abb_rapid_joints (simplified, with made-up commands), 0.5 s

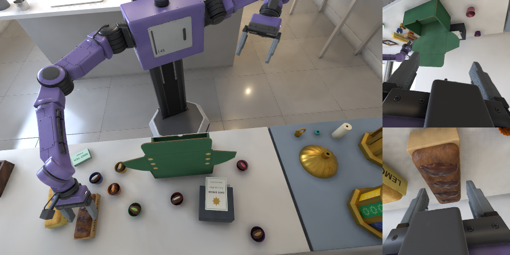R joints 93 61 73 58 -73 -61 -147, 655 -567 55, 45 -14 -88, 30 95 0, 71. L joints 148 75 61 122 103 67 -28, 472 182 342, 47 -60 -65, 81 58 5, 94. Torso joints 683. Base. Camera 907 -229 777, -50 19 -85, 41 91 -4
T_ROB_R: MoveAbsJ [93.1,61.1,73.3,58.1,-72.5,-60.9,-146.9], v10, fine, tool0;
T_ROB_R: g_MoveTo 71.2;
T_ROB_L: MoveAbsJ [147.6,75.0,60.9,121.6,102.8,66.6,-28.3], v10, fine, tool0;
T_ROB_L: g_MoveTo 94.0;
Set_torso [683.3];
Set_base [0.0,0.0,0.0];

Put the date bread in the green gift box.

T_ROB_R: MoveAbsJ [88.7,56.1,73.4,49.7,-69.7,-56.5,-152.2], v80, fine, tool0;
T_ROB_R: g_MoveTo 68.2;
